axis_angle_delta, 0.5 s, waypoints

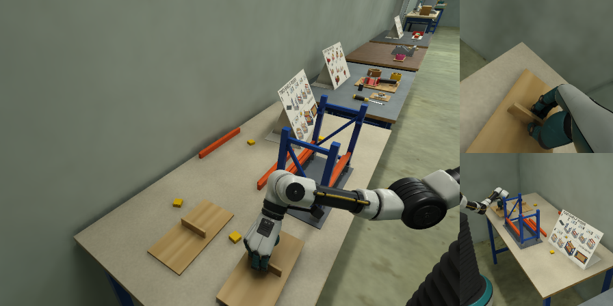R 614 -67 45, 0 0 -100, 45 89 0, 3, tips 16 39 123, 23 57 125, 6 57 124, -9 41 57, -22 41 51. Base. Camera 665 355 679, 8 -83 -56, -99 -10 0

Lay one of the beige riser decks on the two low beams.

position: 0.0 0.0 3.5; rotation: 0.17 0.98 -0.06 0.5; gripper: 0.0; thumb: 0.1 1.6 -0.6; index: -0.1 -0.9 -0.3; middle: 0.0 -0.8 -0.3; ring: -0.1 0.3 -0.2; little: 0.0 0.0 0.0
base: 0.0 0.0 0.0
